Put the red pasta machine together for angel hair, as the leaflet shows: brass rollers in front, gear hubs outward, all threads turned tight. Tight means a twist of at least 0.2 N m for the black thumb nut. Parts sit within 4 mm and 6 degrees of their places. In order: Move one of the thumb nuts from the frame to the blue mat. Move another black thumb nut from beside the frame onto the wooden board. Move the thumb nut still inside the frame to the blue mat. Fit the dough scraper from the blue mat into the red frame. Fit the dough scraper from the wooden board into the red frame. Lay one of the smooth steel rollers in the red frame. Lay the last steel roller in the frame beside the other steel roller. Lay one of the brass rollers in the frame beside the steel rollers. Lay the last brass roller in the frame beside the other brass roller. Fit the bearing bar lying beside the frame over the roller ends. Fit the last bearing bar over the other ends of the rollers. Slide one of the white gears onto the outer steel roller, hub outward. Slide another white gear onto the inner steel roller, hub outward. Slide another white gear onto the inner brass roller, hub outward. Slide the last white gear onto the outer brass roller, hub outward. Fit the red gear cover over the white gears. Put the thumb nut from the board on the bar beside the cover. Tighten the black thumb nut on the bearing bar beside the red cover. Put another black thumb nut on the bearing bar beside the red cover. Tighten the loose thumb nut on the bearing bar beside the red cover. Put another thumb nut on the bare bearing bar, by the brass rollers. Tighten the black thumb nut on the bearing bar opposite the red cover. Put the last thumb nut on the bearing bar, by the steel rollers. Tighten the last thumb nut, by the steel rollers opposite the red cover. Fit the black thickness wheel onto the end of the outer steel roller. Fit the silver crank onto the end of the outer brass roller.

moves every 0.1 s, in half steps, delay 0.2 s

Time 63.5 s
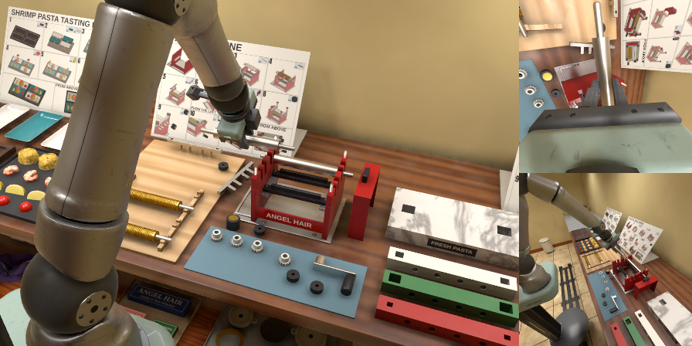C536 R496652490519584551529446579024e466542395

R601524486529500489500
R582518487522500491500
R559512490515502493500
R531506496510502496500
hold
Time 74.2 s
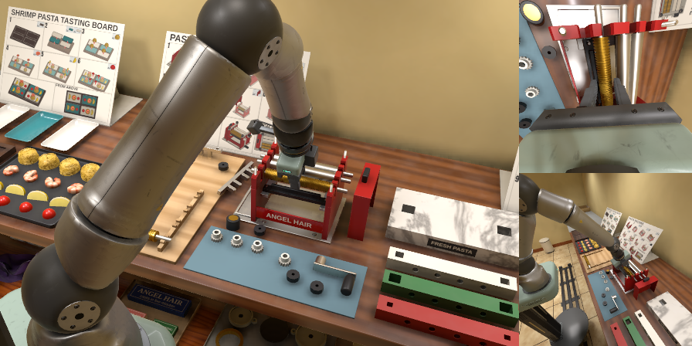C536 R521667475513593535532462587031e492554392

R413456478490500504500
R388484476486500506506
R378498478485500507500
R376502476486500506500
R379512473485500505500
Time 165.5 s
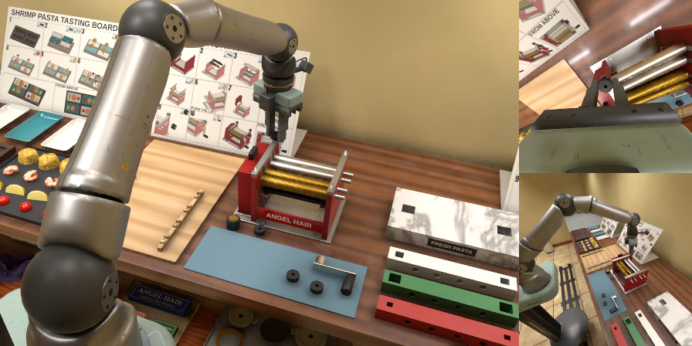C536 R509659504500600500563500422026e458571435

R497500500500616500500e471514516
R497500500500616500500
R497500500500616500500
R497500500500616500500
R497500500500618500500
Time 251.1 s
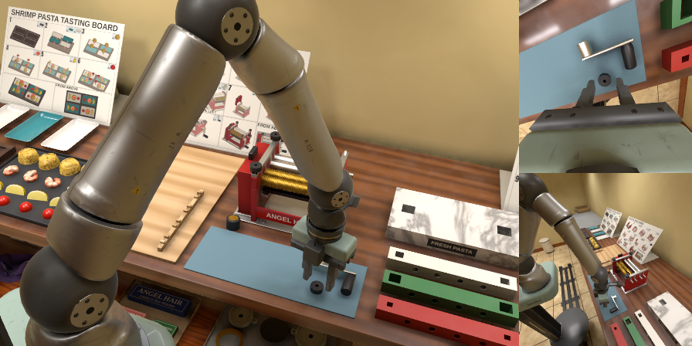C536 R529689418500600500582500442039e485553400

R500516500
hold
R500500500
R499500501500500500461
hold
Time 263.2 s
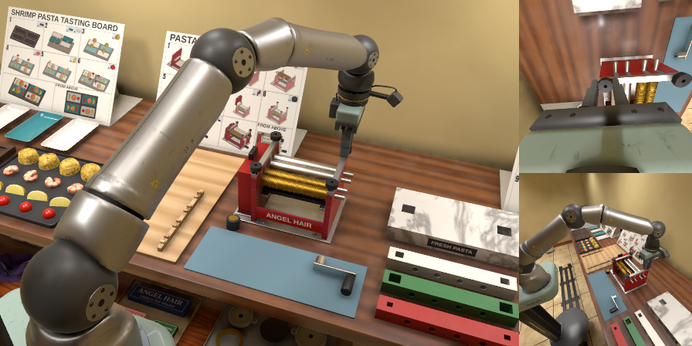C536 R549659489500600500457500410025e484580430

R500498500501618499500
R500498500501616499500
R500498500500616500500
R500498500499608499500
R500498500499566499500
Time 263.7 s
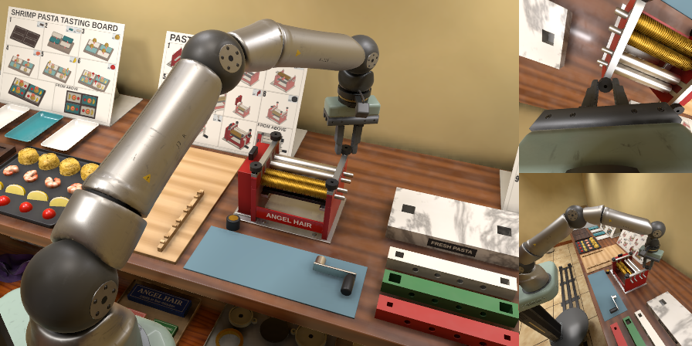C536 R549659490500600500400500499025e480582433

R500498500500522500500
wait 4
R500496500
hold
hold
R500496500499452499510e499498499
R500496500500402500500
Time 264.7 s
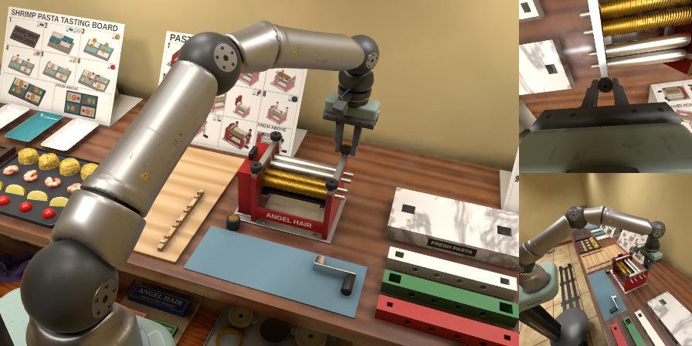C536 R549659490500600500408500539025e479583435

R500496500500384500500
R501500499500382500500
R500500500500382500500
R499500499500384500500
R499502499499384501500
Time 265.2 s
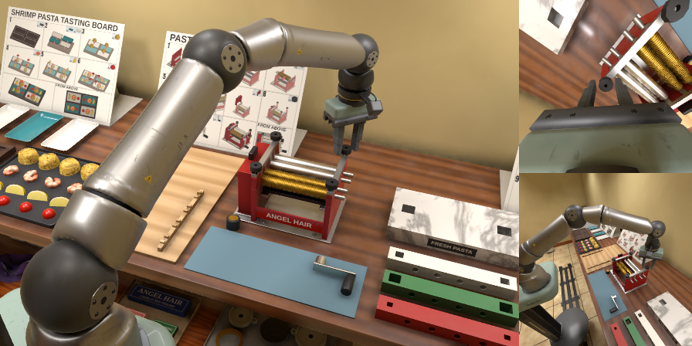C536 R549658490500600500414500449035e481581433

R500500500499384501500
R501500501500384500500
R500500500500384500500
R500500500500384500500
R501500499500384500500
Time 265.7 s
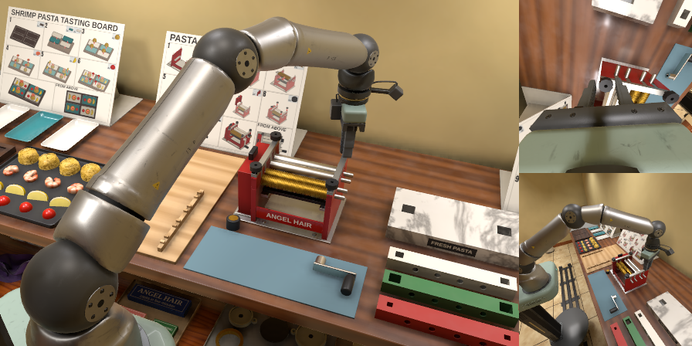C536 R549659490500600500508500400035e485579429

R499500499500384500500
R499500501499384501500
R500500500499384501500
R501500499500384500500
R500498500500384500500
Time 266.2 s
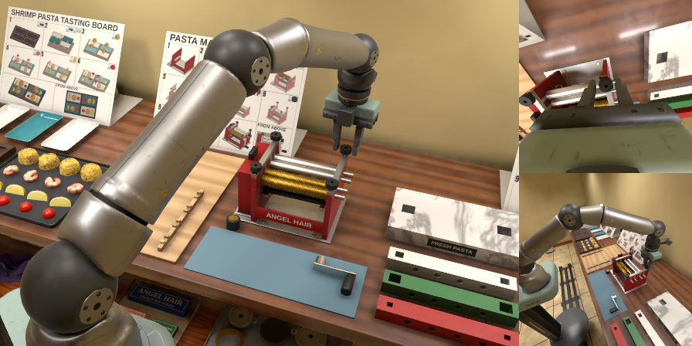C536 R549659490500600499593500464035e490578424

R500500500500382500500
R500502500500382500500
R500500500500384500500
R500500500500384500500
R500500500500384500500
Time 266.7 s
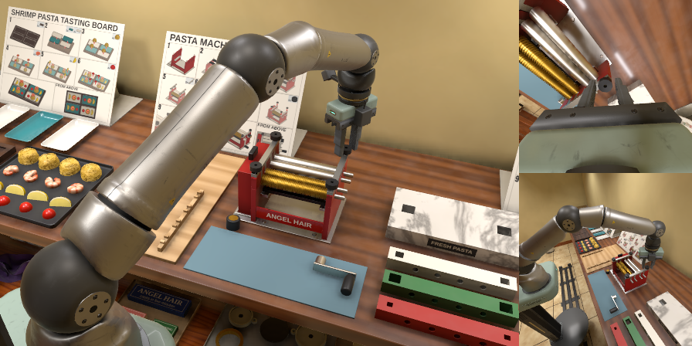C536 R549659489500600500573500568035e495578420

R500500500500384500500
R500500500500392500500
R500500500500434500500
R500500500500486500465
R499500501500546500500
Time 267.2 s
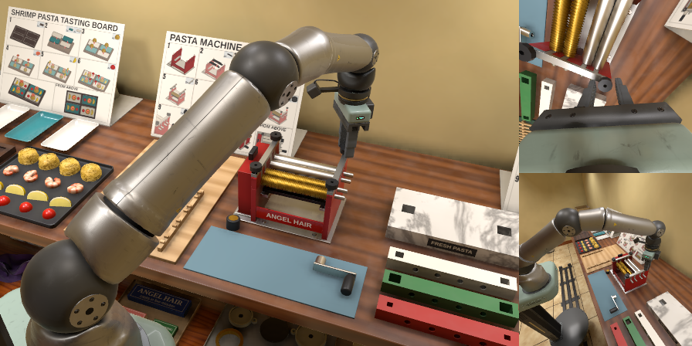C536 R549658489500600500478500598035e500579416

R500500500500594500500
R500500500500614500500
R500500500500618500500
R499500501500616500500
R499500501500616500500
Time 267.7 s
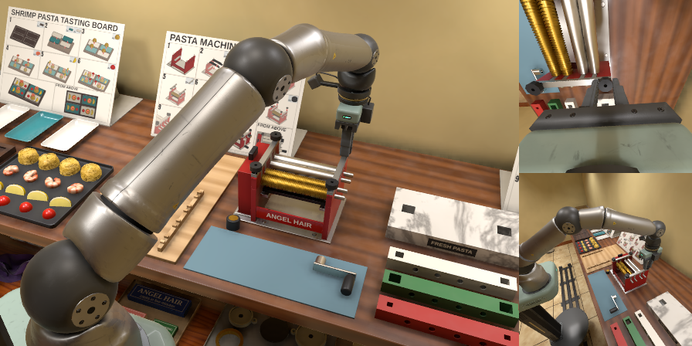C536 R549659489500600500543500590025e498578418

R500500500500618500500
R500500500500618500500
R500500500500616500500
R500500500499616499500
R501500501499616499500
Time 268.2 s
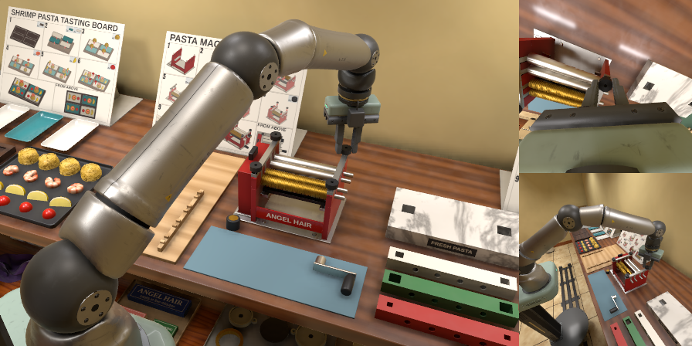C536 R549659489500600500600500500025e493578422

R501500501501616499500
R501500501500616497500
R501500501499616499500
R501500501499618499500
R501500501500618497500
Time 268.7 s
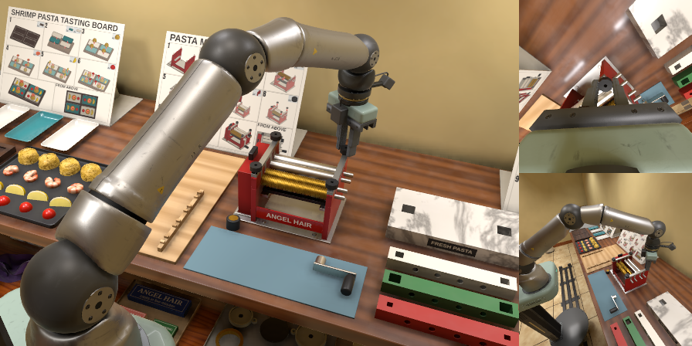C536 R549659489500600500544500410025e488578426

R501500501500616497500e476506519
R500500500499616499500
R500500500499616499500
R500500500499616499500
R500500500500616500500
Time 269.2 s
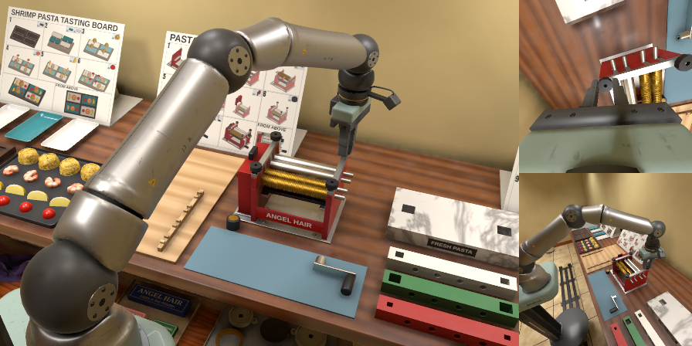C536 R549659489500600500438500422025e483580431

R500500500500616500500
R500500500499618499500
R500500500499610499500
R500500500500566500500
R500500500500514500510
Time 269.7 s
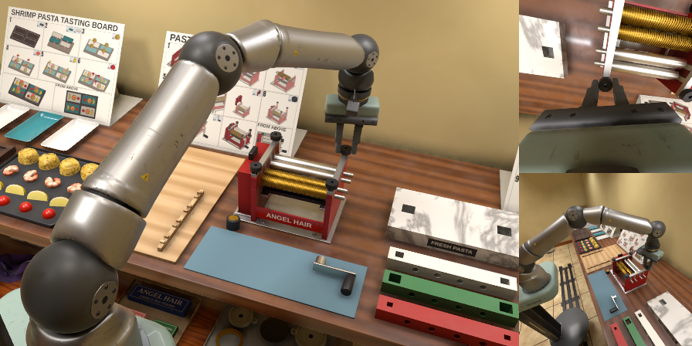C536 R549659490500600500402500521025e479583434

R500500500500454500500
R500498500500406500500
R501500499500386500500
R500500500500384500500
R500500500500384500500
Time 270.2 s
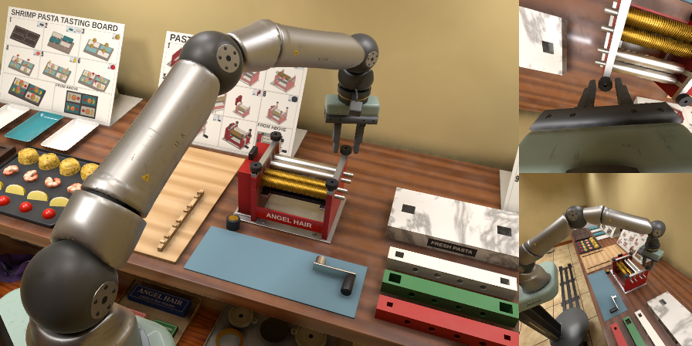C536 R549659490500600500400500492035e479582434

R500500500500384500500
R500500500499384501500
R500500500499384501500
R500500500500384500500
R501498499500384500500
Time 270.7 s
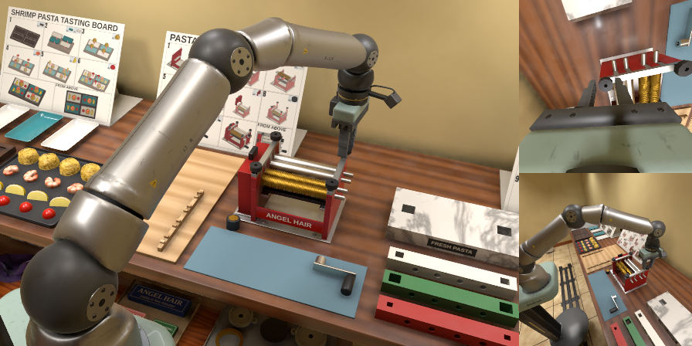C536 R549659490500600499464499407035e484580430

R500500500500382500500
R500502500499382501500e512498490
R500500500499384501500
R499500501500384500500
R501500499500384500500
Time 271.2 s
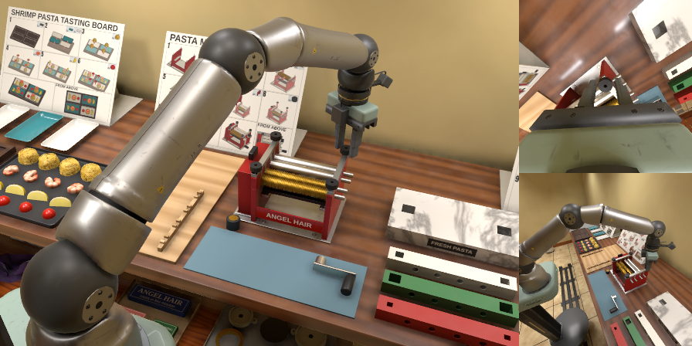C536 R549659490500600499568499427035e488578426

R499500499499384501500
R500500500499384501500
R500500500500384500500
R500500500500384500500
R500500500500384500500
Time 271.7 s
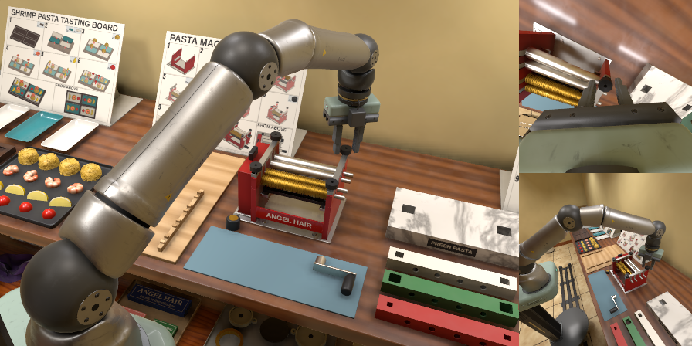C536 R549659490500600499596500529035e493578422

R500500500500384500500
R500500500500382500500
R500500500499382501500
R500500500499392501500
R500500500500434500500
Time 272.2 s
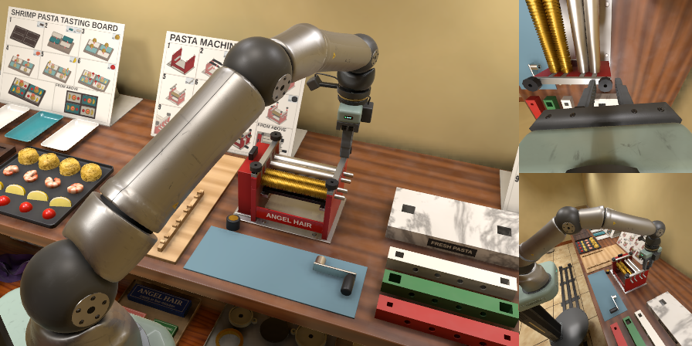C536 R549659490500600500515500599035e497578418

R500500500500478500500
hold
hold
hold
hold
hold
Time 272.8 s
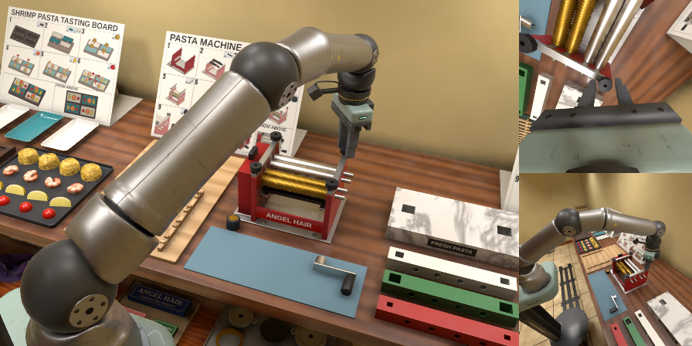C536 R549659490500600499474501597035e500580417

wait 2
R500502500500550500465
R500502500501600499500
R500500500501616499500
R500500500501616499500
R500500500501616499500
R500500500500616500500
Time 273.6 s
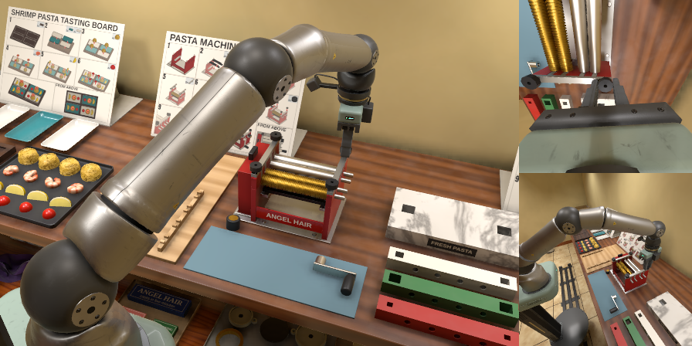C536 R549659489500600499533500594026e497579419

R500500500501616499500
R500500500501616499500
R500500500501618499500
R500500500501618499500
R500500500500616500500
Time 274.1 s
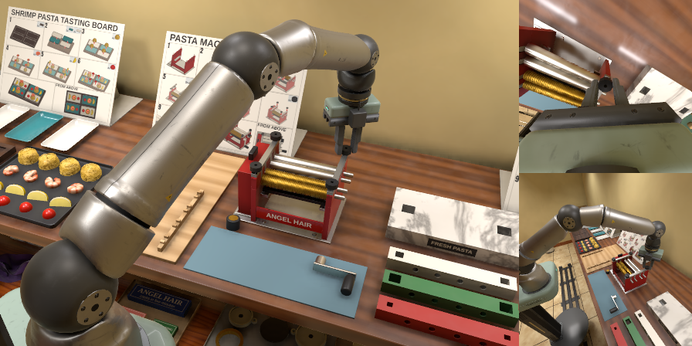C536 R549659489500600500599500512026e492578422

R500500500499616499500
R500498500499616499500
R500498500500616500500
R500498500499616499500
R500498500499618499500
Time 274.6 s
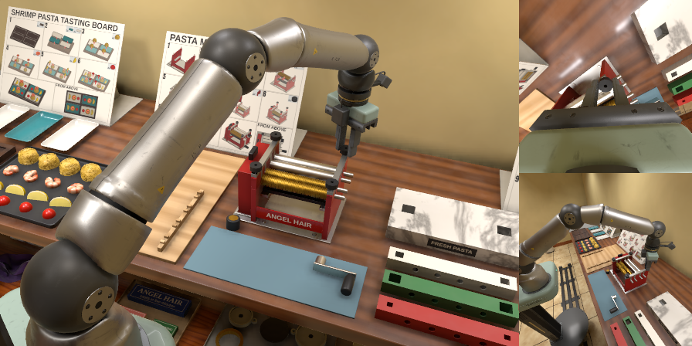C536 R549659489500600500553500415026e488578426

R500498500499616499500
R500498500499616499500
R500498500500616500500
R500498500500616500500
R500498500499616499500
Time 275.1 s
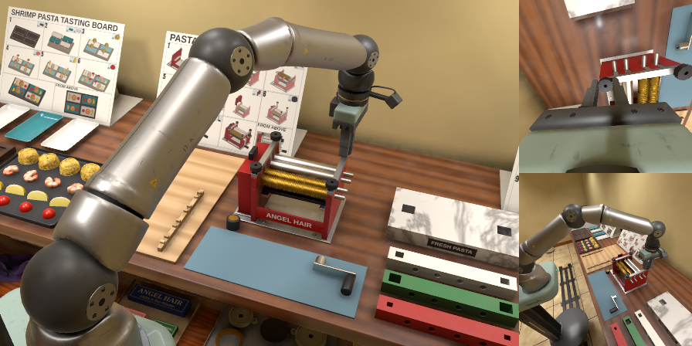C536 R549659489500600500447500415026e483580430

R500498500499618499500
R500498500500618500500
R500498500500608500500
R500498500500566500500
R500498500500514500510
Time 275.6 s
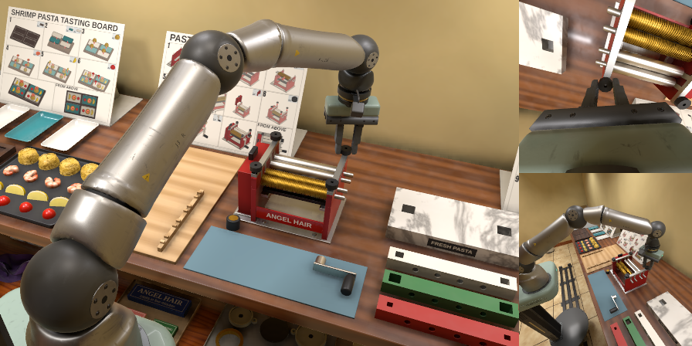C536 R549659489500600500401500511026e479582434

R500498500500454500509e500500500
R500498500500406500500
R500502500500386500500
R501500499500384500500
R500500500500384500500
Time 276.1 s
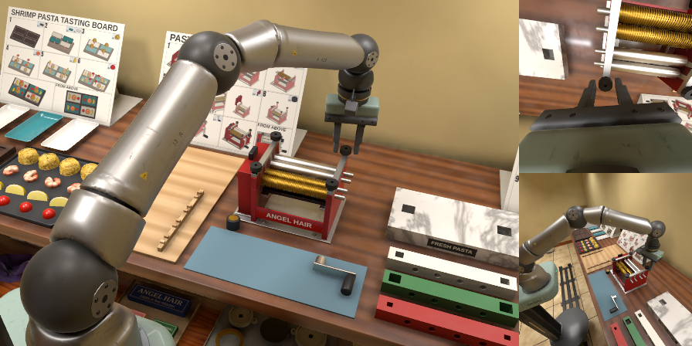C536 R549659490500600500400500503035e479583435

R500500500500384500500
R501500499500384500500
R500500500499384501500
R500500500500382500500
R500500500500384500500
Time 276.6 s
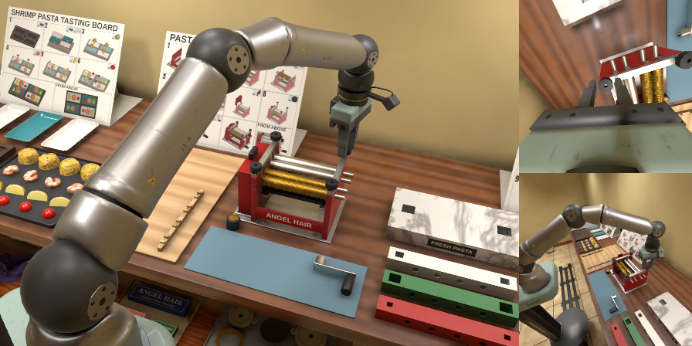C536 R549659490500600500453500412035e483580430

R499498499500384500500
R500500500500384500500
R500502500499384501500
R500500500499384501500
R500500500500384500500
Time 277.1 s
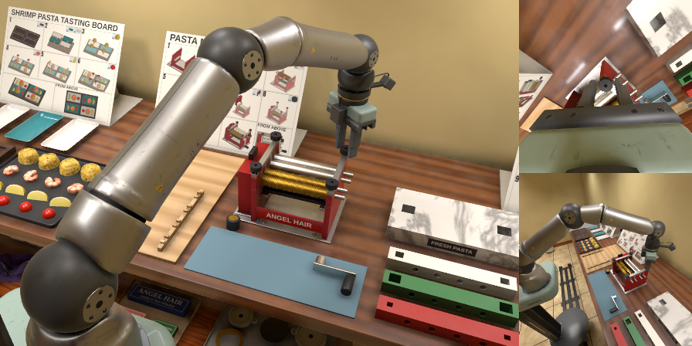C536 R549659489500600500559500420035e488578426

R500500500500384500500
R500500500500382500500
R500500500500382500500
R500500500500384500500
R500500500500384500500
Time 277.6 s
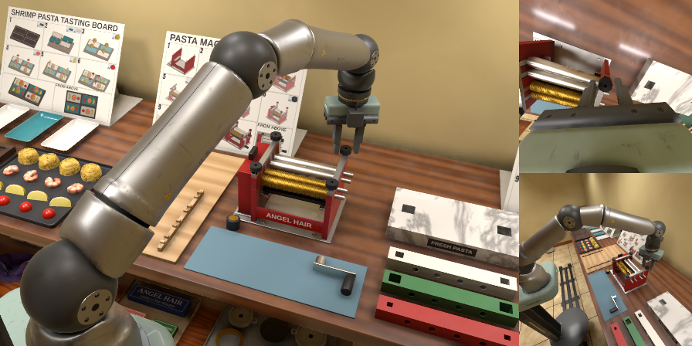C536 R549659490500600500598500519035e493578422

R500500500500384500500
R499500499500384500500
R500500500500384500500
R500500500500392500500
R500500500500434500500
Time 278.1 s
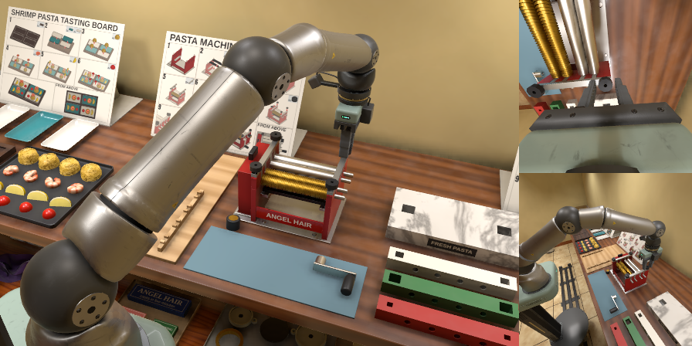C536 R549659489500600500526500597035e498578418

R500500500500478500500
hold
hold
R500500500500546500465
R500500500500592500500
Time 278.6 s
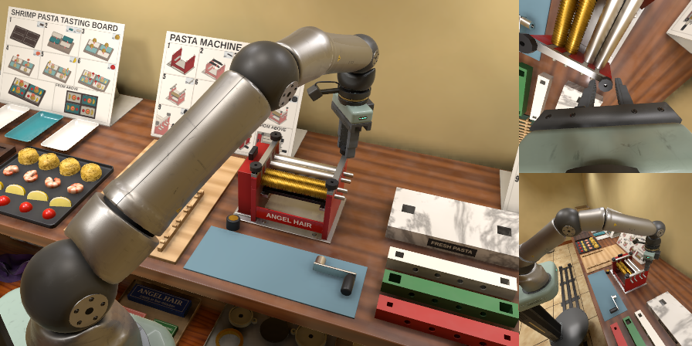C536 R549659489500600500474500597035e500579416

R500500500500608500500
R500500500500610500500
R500500500500608500500
R500500500500608500500
R500500500500608500500
